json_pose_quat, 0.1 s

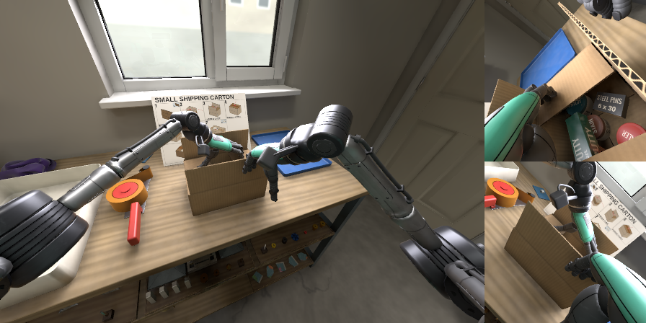R 463 -137 177, 5 2 -100, 92 39 6, 96, tips 15 -9 124, 21 103 125, 4 103 125, -13 104 122, -28 102 104. L 654 -57 96, 16 4 -99, -27 96 0, 96, tips 14 36 106, 21 -129 108, 3 -129 109, -12 -130 106, -30 -124 84. Base. Head -12 26. Camera 176 -20 468, 78 -19 -60, -21 -98 4
{"right": {"position": [0.463, -0.137, 0.177], "rotation": [0.014, 0.552, 0.834, 0.024], "gripper": 0.096, "thumb": [0.015, -0.009, 0.124], "index": [0.021, 0.103, 0.125], "middle": [0.004, 0.103, 0.125], "ring": [-0.013, 0.104, 0.122], "little": [-0.028, 0.102, 0.104]}, "left": {"position": [0.654, -0.057, 0.096], "rotation": [0.084, -0.135, 0.987, 0.009], "gripper": 0.096, "thumb": [0.014, 0.036, 0.106], "index": [0.021, -0.129, 0.108], "middle": [0.003, -0.129, 0.109], "ring": [-0.012, -0.130, 0.106], "little": [-0.030, -0.124, 0.084]}, "base": [0.000, 0.000, 0.000], "head": [-0.211, 0.449]}

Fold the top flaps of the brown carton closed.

{"right": {"position": [0.483, -0.133, 0.175], "rotation": [0.014, 0.551, 0.834, 0.024], "ring": [-0.012, 0.103, 0.122]}, "left": {"position": [0.655, -0.056, 0.089], "rotation": [0.082, -0.135, 0.987, 0.010], "thumb": [0.016, 0.035, 0.107], "middle": [0.004, -0.129, 0.109], "ring": [-0.012, -0.130, 0.105], "little": [-0.030, -0.124, 0.085]}}
